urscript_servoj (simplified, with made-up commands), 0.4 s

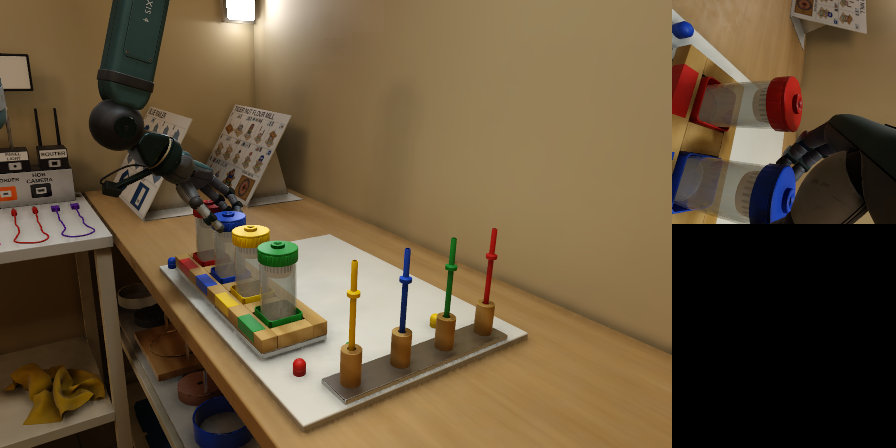R joints -8 55 141 -68 -53, 458 36 152, 47 -42 -78, 67 74 0, 55, tips 15 11 124, 21 82 126, 4 81 125. Torso joints 829. Base. Camera 137 -797 418, 53 80 -30, 84 -55 2
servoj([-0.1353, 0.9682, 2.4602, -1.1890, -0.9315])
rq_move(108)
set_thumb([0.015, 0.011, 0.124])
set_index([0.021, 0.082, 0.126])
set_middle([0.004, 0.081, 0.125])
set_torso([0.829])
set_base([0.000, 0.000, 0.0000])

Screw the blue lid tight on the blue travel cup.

servoj([-0.1240, 0.9148, 2.4456, -1.0507, -0.7953])
rq_move(154)
set_thumb([0.016, 0.028, 0.122])
set_index([0.021, 0.072, 0.124])
set_middle([0.004, 0.076, 0.124])
